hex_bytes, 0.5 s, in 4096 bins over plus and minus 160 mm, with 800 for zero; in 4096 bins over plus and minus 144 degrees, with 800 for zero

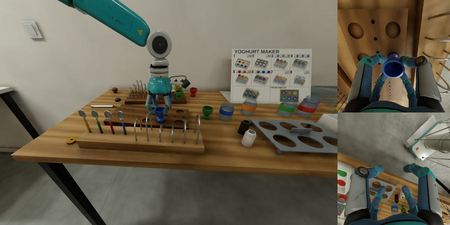R 400 90 73, 0 100 1, -92 -1 39, 59, tips 0 -36 123, 36 0 123, 0 36 123, -36 0 123. L -31 213 383, -1 100 0, 59 0 -81, 39, tips 0 26 123, 27 0 122, 0 -27 122, -26 0 122. Base. Head 24 30. Camera 282, 0 50 86, 100 0 0

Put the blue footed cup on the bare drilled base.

80080080080080080087380080080080080080080080080080080080080A7F9869800800800CE48008008008007F38008008008008007F3800800800800800800
